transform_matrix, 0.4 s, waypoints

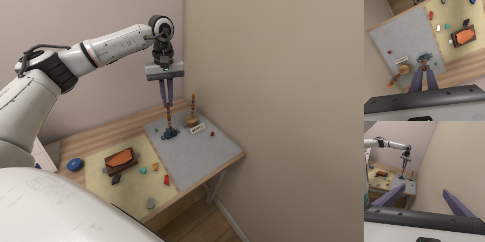R 278 -335 488, 67 66 -34, 74 -62 26, 128. L 521 302 197, 0 0 -100, -71 71 0, 13. Base. Head 28 43. Camera 143 38 518, 65 34 -68, 46 -89 0
right matrix: 0.038 0.741 0.670 0.278 0.431 -0.617 0.658 -0.335 0.902 0.263 -0.343 0.488; gripper: 0.128
left matrix: -0.707 -0.707 0.002 0.521 -0.707 0.707 -0.004 0.302 0.001 -0.005 -1.000 0.197; gripper: 0.013
base: 0.000 0.000 0.000
head: 0.482 0.744

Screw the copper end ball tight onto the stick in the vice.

right matrix: 0.038 0.741 0.670 0.279 0.431 -0.617 0.658 -0.335 0.902 0.263 -0.343 0.488
left matrix: -0.998 0.063 0.004 0.522 0.063 0.998 -0.004 0.303 -0.005 -0.004 -1.000 0.195; gripper: 0.009
